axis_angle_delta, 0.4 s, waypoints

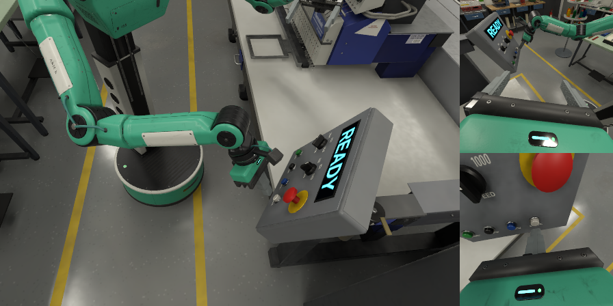R 830 -218 1131, 55 9 -83, 16 -99 0, 0. L 642 217 1323, 14 -90 -41, -98 -8 -16, 110. Camera 922 -536 1728, -32 48 -82, 78 63 6

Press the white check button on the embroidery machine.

right position: 1.8 0.2 -0.8; rotation: 0.20 -0.55 0.81 0.4
left position: -0.2 0.0 0.1; rotation: -0.08 -0.87 -0.48 0.1
